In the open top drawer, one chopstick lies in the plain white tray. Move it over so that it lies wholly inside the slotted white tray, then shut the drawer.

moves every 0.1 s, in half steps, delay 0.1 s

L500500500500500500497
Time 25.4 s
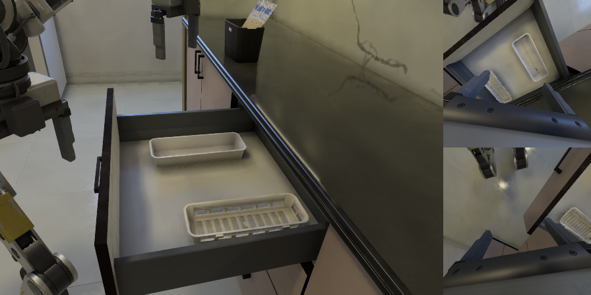C533 R440569334500600500550500587110e391525282 L478551431500600500549500587110e422511474

L502504501500498500500
L504512505499494497492
L509530509498488495500
L513546514499480493488
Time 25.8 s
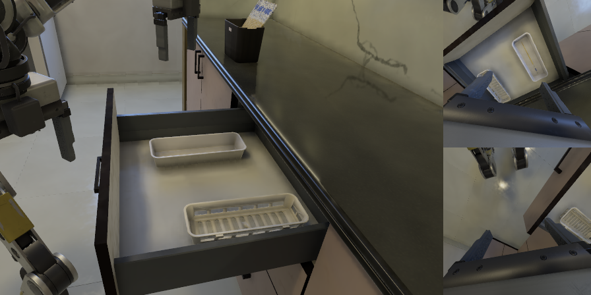C533 R440569334500600500550500587110e391525282 L479554432502600500545499589099e422513475

L518562521499472490500
L521572525499468488488
L522578526498466487500e492550523
L522580526498464487488e486528517
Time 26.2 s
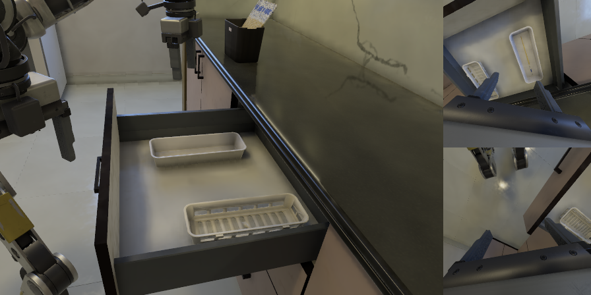C533 R440570334500600500550500587110e391525282 L484571437511599500521497598064e421524480

L522582526498464487500e484510512
L523584529498466487488e488496505
L525586529498466487500e494498503
L522590530499466488488
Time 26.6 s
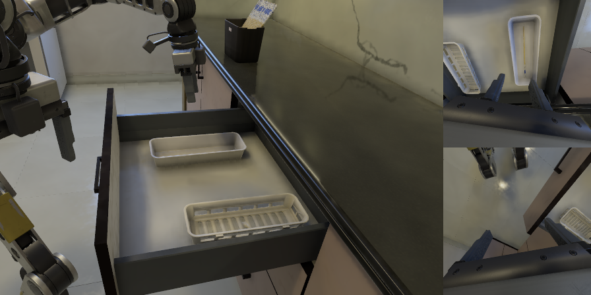C533 R440569334500600500550500587110e391525282 L488587443519598502498498600051e419525482

L523594529499466488500
L523600529499468488494
L519596524499476490500
L513588518498488495500
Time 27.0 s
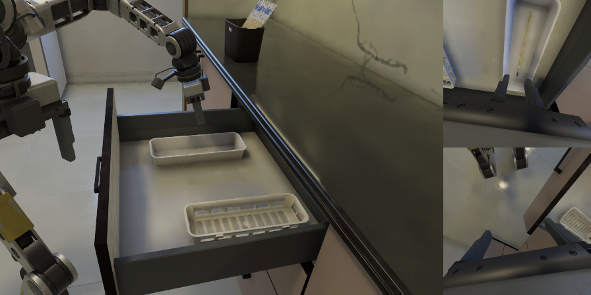C533 R440570334500600500550500587110e391525282 L493610449526596507475500597033e422530482

L508568511499494497500
L503544506
L501522503
L502508501
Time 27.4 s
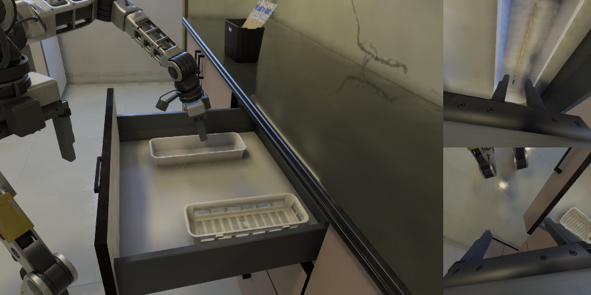C533 R440569334500600500550500587110e391525282 L494619450526596507473500596033e424535481

hold
hold
hold
L500510500500500500497
L498524499500500500492
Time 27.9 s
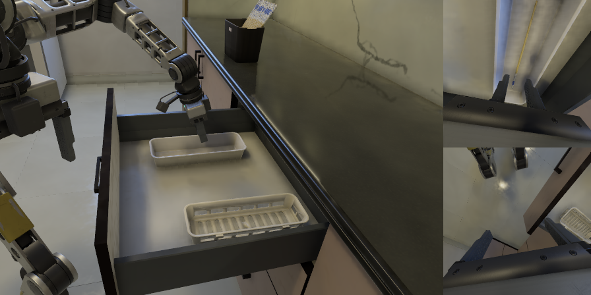C533 R440569334500600500550500587110e391525282 L494620450526596507473500596025e424536481

L499544497
L499556497
L500552500
L500538500
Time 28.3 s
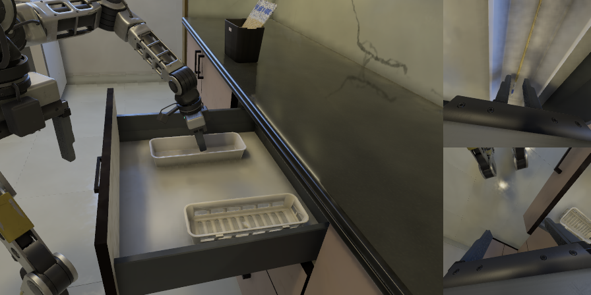C533 R440569334500600500550500587110e391525282 L494630450526596507473500596025e426542480

L500524500
L500516500
L500508500
hold
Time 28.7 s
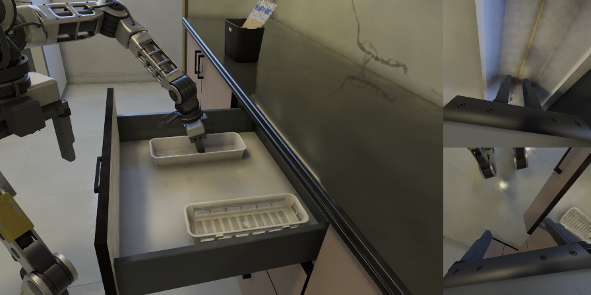C533 R440569334500600500550500587110e391525282 L494634450526596507473500596025e427545480

L500500500
L500500500500500500475
hold
hold
hold
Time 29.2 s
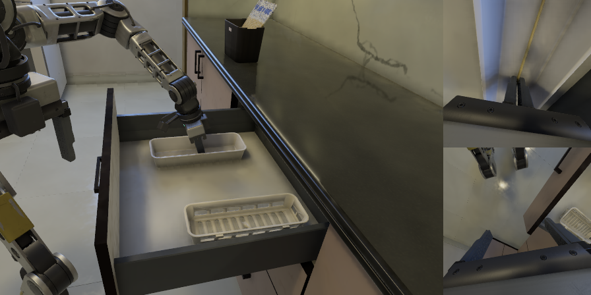C533 R440569334500600500550500587110e391525282 L494634450526596507473500596005e427545480

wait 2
L500490500
L500474500
L500450500
L503430495
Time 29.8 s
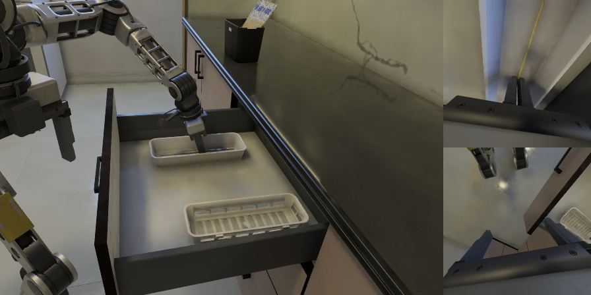C533 R440569334500600500550500587110e391525282 L494628450526596507473500596005e426541481

L511420476
L521426452500502500500
L534454425
L542482409
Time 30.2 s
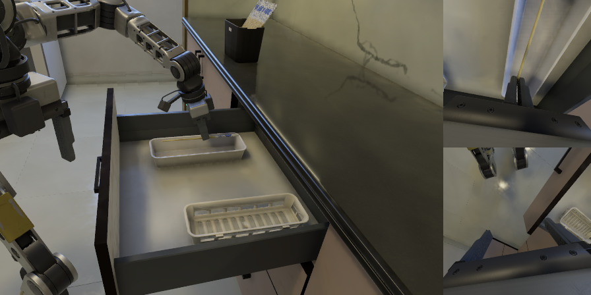C533 R440569334500600500550500587110e391525282 L499613438526596507474500597005e428545479

L544498401
L545500399501502498500
L544502399
L544502399500502500500
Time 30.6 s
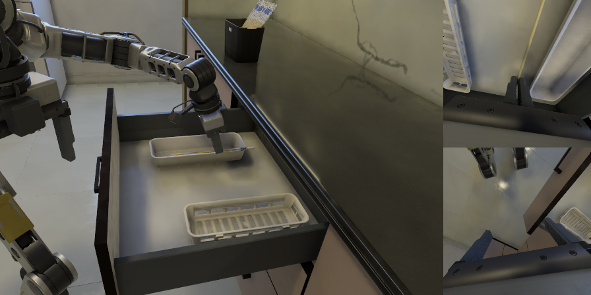C533 R440569334500600500550500587110e391525282 L508613420527596507475500597005e440568463

L544500399500502500500
L544500399
L544502399500502500500
L544506401
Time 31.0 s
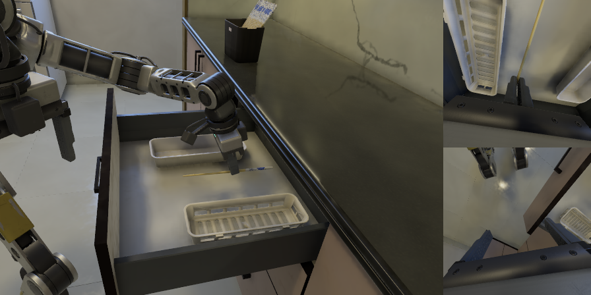C533 R440569334500600500550500587110e391525282 L518614398526596507476500597005e450574441

L539514412
L532520429499502497500
L522520451
L513514473
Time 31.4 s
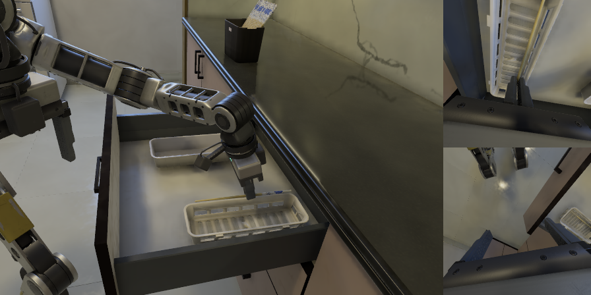C533 R440569334500600500550500587110e391525282 L525617382526596506477500597005e455573424

L507508488
hold
hold
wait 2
L500512500
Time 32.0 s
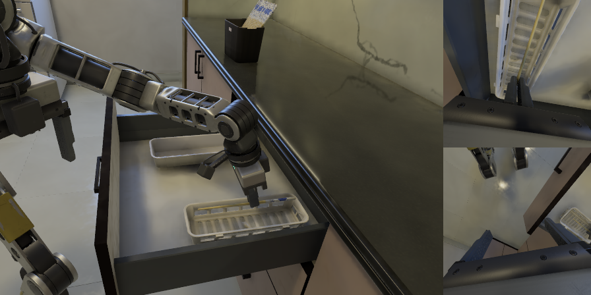C533 R440569334500600500550500587110e391525282 L526618381527596506477500597005e455573422

L500524500
L498544499
L499556497
L501554498
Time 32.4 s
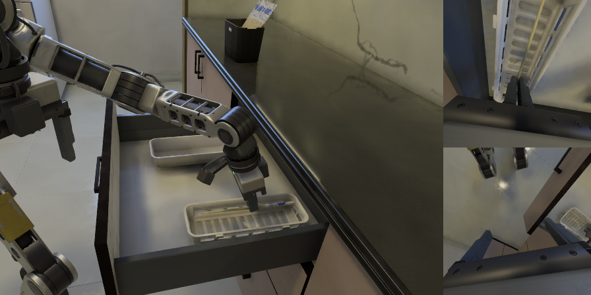C533 R440569334500600500550500587110e391525282 L526625381527596506477500597005e454576420

L500542500
L500528500
L500518500
L500510500
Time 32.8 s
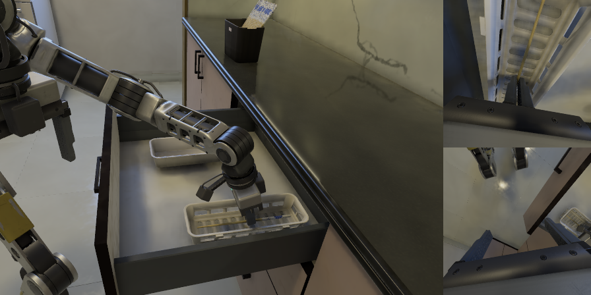C533 R440569334500600500550500587110e391525282 L526633381527596506477500597005e453578419

hold
hold
hold
L500498500500500500517
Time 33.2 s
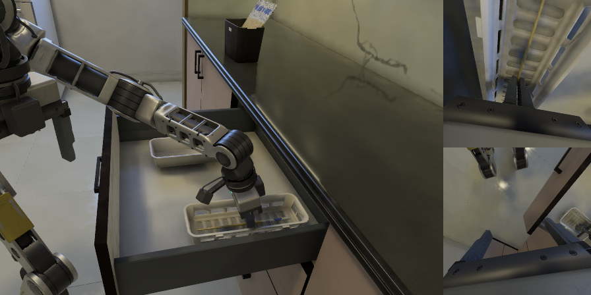C533 R440569334500600500550500587110e391525282 L526634381527596506477500597005e453578419

hold
hold
hold
L500494500
L500484500e507488508
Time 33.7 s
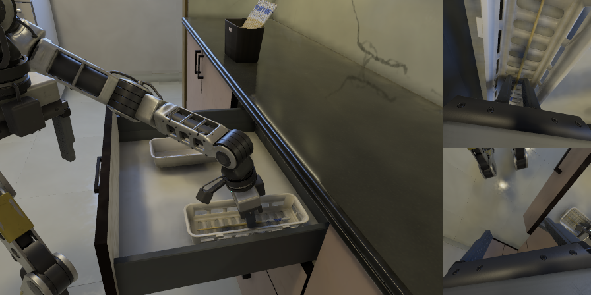C533 R440570334500600500550500587110e391525282 L526632380527596506477500597022e453578419

L500464500e509482512
L497440501
L483422502499500502497
L460416503500500504497
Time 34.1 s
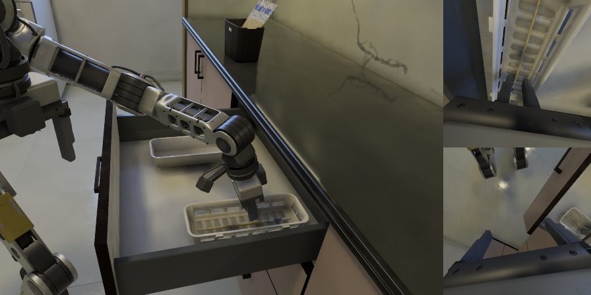C533 R440569334500600500550500587110e391525282 L525621381527596506477500597019e454574423

L434424505499498506500
L412440507499498506500
L400454507498498508494
L399456506498498508500e491496550
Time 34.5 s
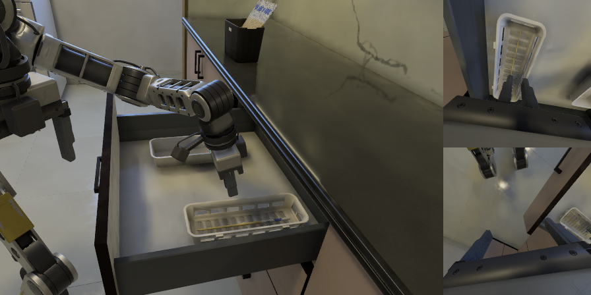C533 R440570334500600500550500587110e391525282 L505606382522597505476501597013e452575433

L399456506500498509497e497474551
L396456507500498509500e500462550
L396456507500498509500e501452548
L396458507498498508500e502446542
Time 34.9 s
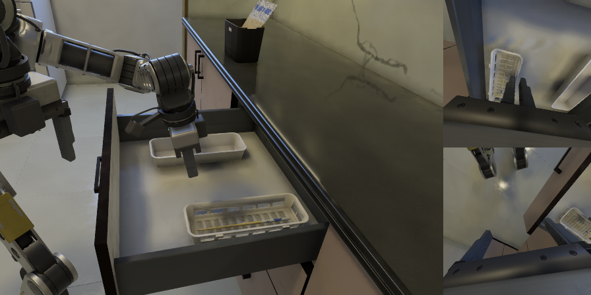C533 R440569334500600500550500587110e391525282 L486598383518598504475500597010e452567444

L395458505497498510497e502446535
L395458505499498511500e503446524
L394462502500498509495e504444518
L392468498498500508500e504446509
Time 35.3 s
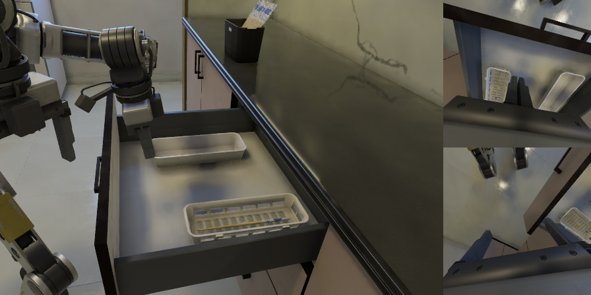C533 R440569334500600500550500587110e391525282 L461588383513599503474500597000e452556450

L390476493498500508500e507448499
L390486486498498508500e511452479
L401512481500498509500e515472476
L424550481
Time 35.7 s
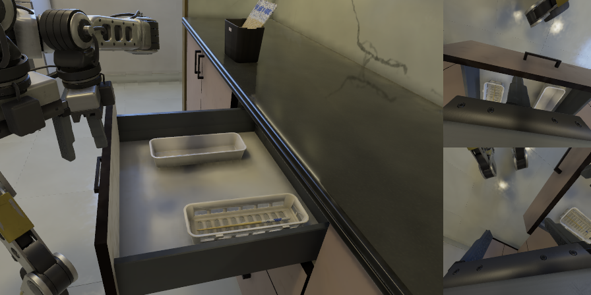C533 R440569334500600500550500587110e392525282 L442587380509600502473500596000e454547447

L457574488499500506500
L490580497
L510566503
L512546502
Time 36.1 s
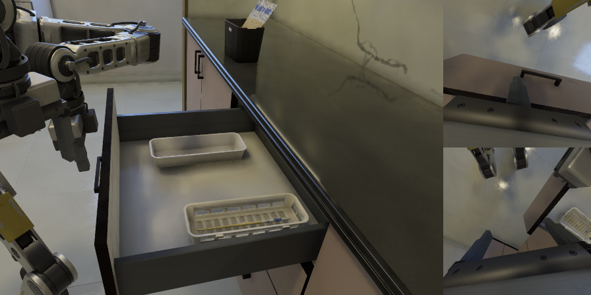C533 R440570334500600500550500587110e391525282 L437602379506600502473500596000e454553447

L508524502
hold
hold
hold
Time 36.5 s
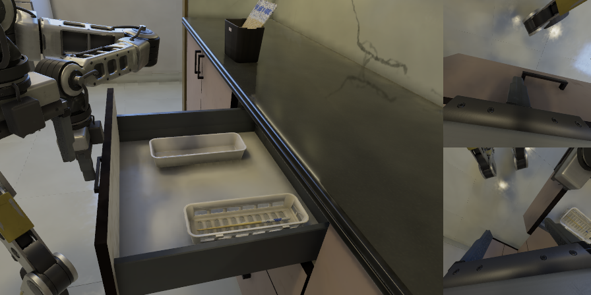C533 R440569334500600500550500587110e391525282 L438605380506600502473500596000e453555448

L511500501501500498500
L519500503500500496500
L528500506500500496500
L535500510501500494500
L546502511503500490500
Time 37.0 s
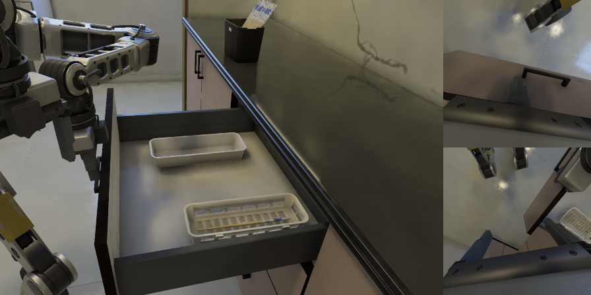C533 R440569334500600500550500587110e391525282 L443605381509600502474500596000e452554450

L564502516505500482500
L582504522506500476500
L598506526507498470500
L609506530509498466500
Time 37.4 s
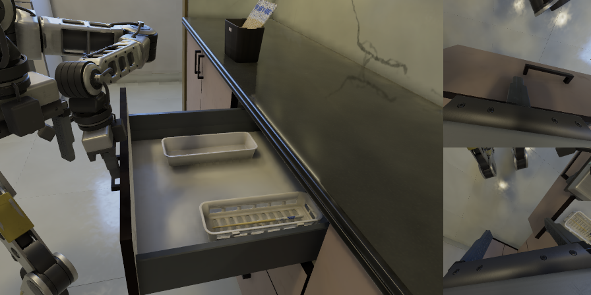C533 R440569334500600500550500587110e391525282 L456606384522597506474500597000e451553453

L614506530510500465500e494492515
L614506530510500465500
L612504529508500464500
L610504528507500465500
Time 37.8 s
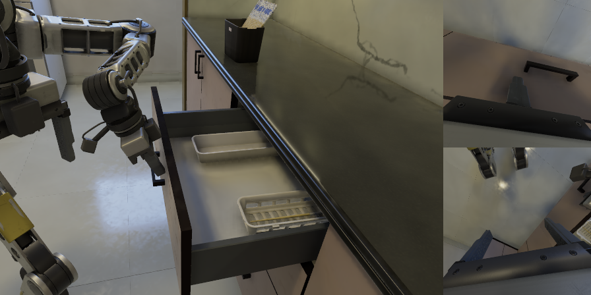C533 R440569334500600500550500587110e391525282 L483607392549586513474500596000e450553456

L609502530509500466500
L610502528510500465500
L610500528508500464500
L608500527507500465500e505502491
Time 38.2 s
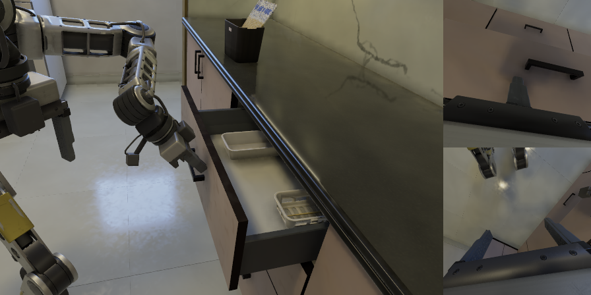C533 R440569334500600500550500587110e391525282 L503607397567572519473500596000e449555456

L604498527507500465500
L592498523507500470500
L576498519506500476500
L562498515504500484500
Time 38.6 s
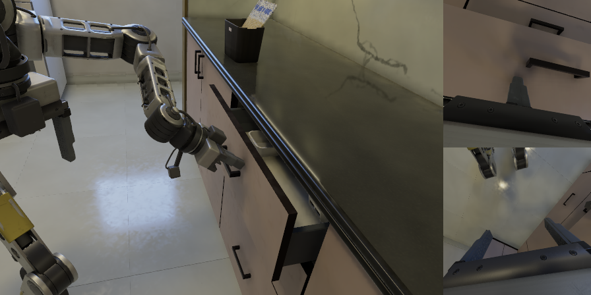C533 R440569334500600500550500587110e391525282 L524607403581553523473500596000e451556453

L552500512502500492500
L546500511500500496500
L542500511500500496500
L534500509
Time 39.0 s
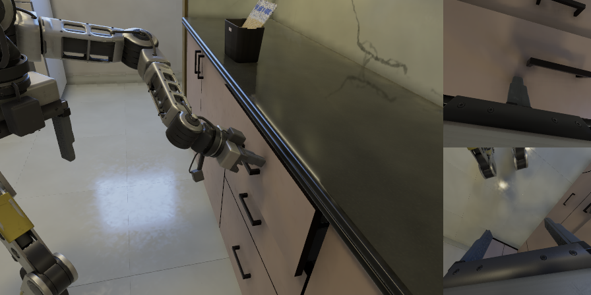C533 R440569334500600500550500587110e391525282 L534607406585548524473500596000e452557450

L526500507
L519500503
L514500503
hold
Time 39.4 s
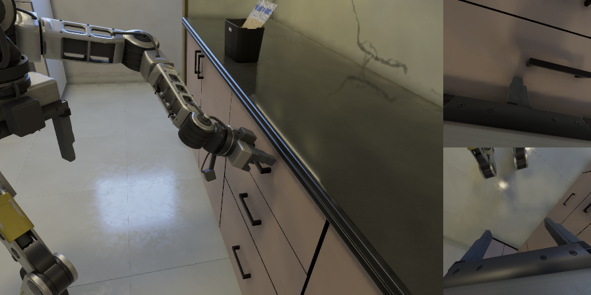C533 R440569334500600500550500587110e391525282 L540607408585547524473500596000e452557449

L503500499
hold
hold
L495498497499500502510
L484494496498500504535
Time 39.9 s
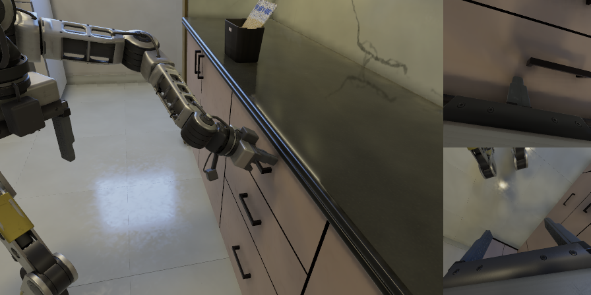C533 R440569334500600500550500587110e391525282 L540607408585547524473500596010e452557449

L464490492499500506500
L446484487499500511539
L431480481498500512500e493478521
L422478480497500514537
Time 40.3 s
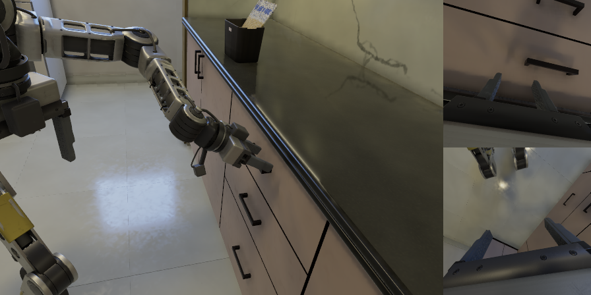C533 R440570334500600500550500587110e391525282 L529604405582553523473500596075e451555453

L425478482497500514500
L438482485496500512509
L457488488497500510500
L474494493
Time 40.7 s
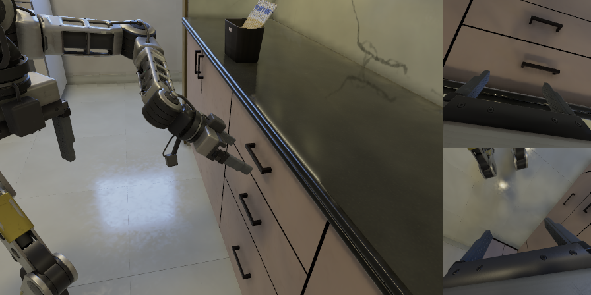C533 R440569334500600500550500587110e391525282 L516600401577561521474500596110e450552456

L488496498
hold
L500500500
hold
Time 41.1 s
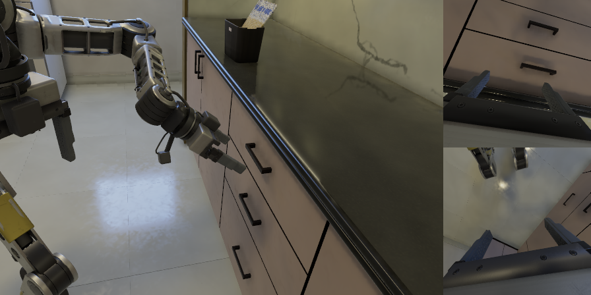C533 R440569334500600500550500587110e391525282 L515599401576561521473500596110e450552456

hold
hold
hold
hold
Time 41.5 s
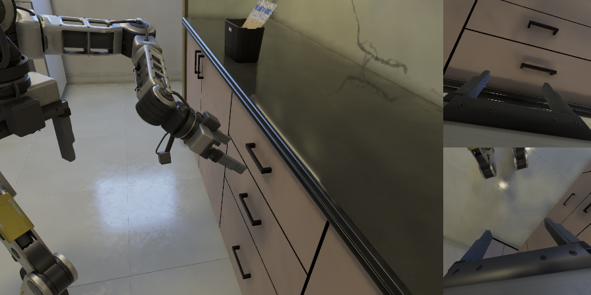C533 R440569334500600500550500587110e391525282 L515599401576561521473500596110e450552456

hold
hold
hold
hold
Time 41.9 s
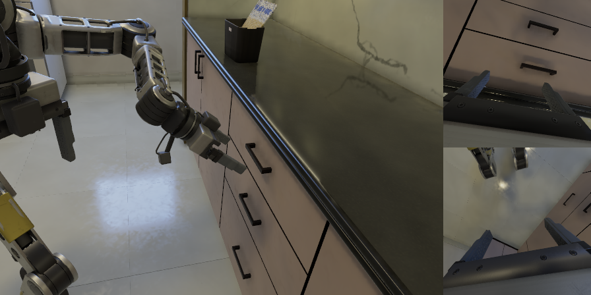C533 R440569334500600500550500587110e391525282 L515599401576561521473500596110e450552456

done
